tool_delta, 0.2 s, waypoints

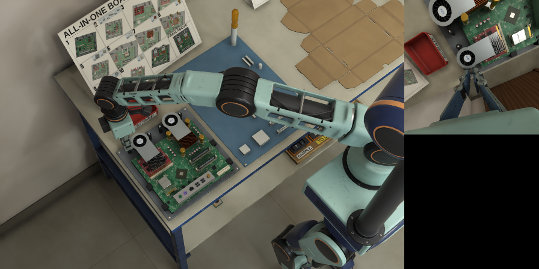R -252 1450 737, 1 100 0, 43 0 -90, 10. Base. Camera 1521, -2 88 47, 100 2 0

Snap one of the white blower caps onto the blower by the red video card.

R500500505500500500490 B500500500
